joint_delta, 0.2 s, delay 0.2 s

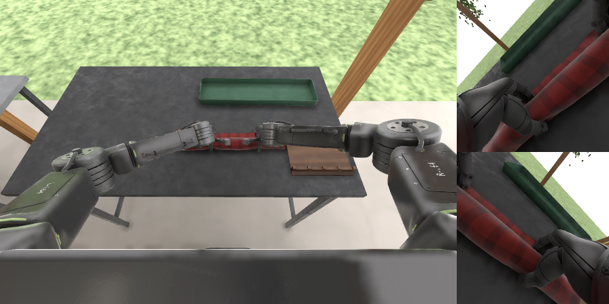R joints 65 30 -106 84 28 -51 86, 554 -120 13, -3 0 -100, 100 0 -3, 36, tips 13 11 105, 17 59 105, 3 59 105, -10 59 102, -23 58 92. L joints 50 24 -82 80 20 -61 71, 554 68 13, -3 0 -100, -100 1 3, 37, tips 13 -11 105, 18 -61 105, 3 -61 105, -10 -58 102, -23 -56 92. Torso joints 869. Base. Head 0 59. Camera 122 0 663, 51 0 -86, 0 -100 0

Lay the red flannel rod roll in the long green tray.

R499499500499501500500482t500500500i500491500m500492500r500492500l500491500 L499499500498499499502483t500498500i500508500m500506500r500507500l500500500 B500500500
